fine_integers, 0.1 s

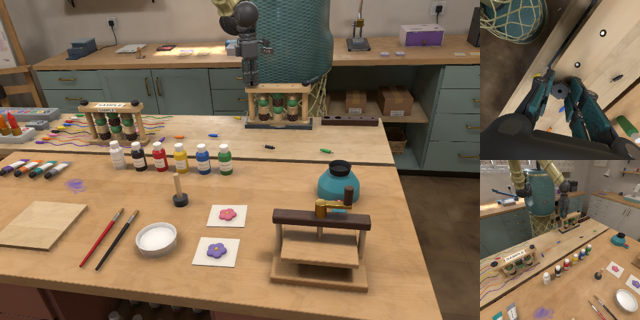R 548 78 1028, 0 1 -100, 82 57 0, 28. Base. Camera 1736 662 1467, -75 -42 -51, -44 89 -7
54762,7788,102807,-14508,-27824,-66,2791,0,0,0

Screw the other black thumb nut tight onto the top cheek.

54718,7621,102798,-20761,-23641,-7,0,0,1,-4
